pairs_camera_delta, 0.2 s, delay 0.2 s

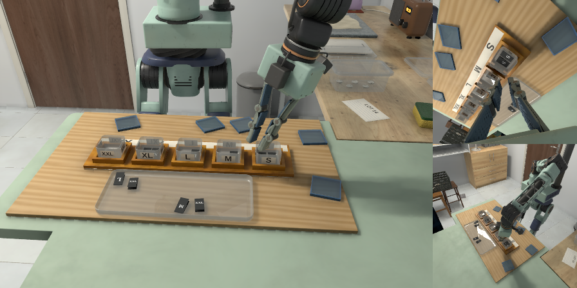R 89 -15 715, -29 78 56, 70 57 -43, 19. Base. Camera 492, 0 -83 -56

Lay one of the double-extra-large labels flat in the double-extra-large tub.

position x=-42 y=+20 z=-32 rotation rx=-11.3 ry=+39.0 rz=+21.1 | base forward=+0 left=+0 turn_left=+0.0
